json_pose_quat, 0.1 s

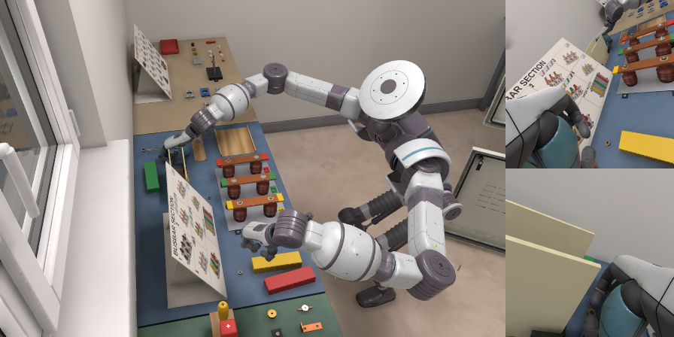R 1004 -245 0, 12 11 -99, 95 -29 9, 7, tips 24 39 133, 26 78 136, 9 54 93. L 776 430 166, 0 0 -100, -64 77 0, 6, tips 24 -39 133, 26 -77 136, 9 -54 92. Base. Camera 988 1242 1262, -17 -73 -66, -98 21 2
{"right": {"position": [1.004, -0.245, 0.000], "rotation": [0.008, -0.798, -0.597, -0.084], "gripper": 0.007, "thumb": [0.024, 0.039, 0.133], "index": [0.026, 0.078, 0.136], "middle": [0.009, 0.054, 0.093]}, "left": {"position": [0.776, 0.430, 0.166], "rotation": [0.001, -0.340, 0.940, -0.001], "gripper": 0.006, "thumb": [0.024, -0.039, 0.133], "index": [0.026, -0.077, 0.136], "middle": [0.009, -0.054, 0.092]}, "base": [0.000, 0.000, 0.000]}

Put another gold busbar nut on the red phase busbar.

{"right": {"position": [1.003, -0.245, 0.000], "rotation": [0.008, -0.798, -0.597, -0.083], "gripper": 0.004, "thumb": [0.024, 0.042, 0.133], "index": [0.026, 0.074, 0.136], "middle": [0.009, 0.054, 0.092]}, "left": {"position": [0.777, 0.430, 0.165], "index": [0.027, -0.077, 0.136], "middle": [0.009, -0.055, 0.092]}}
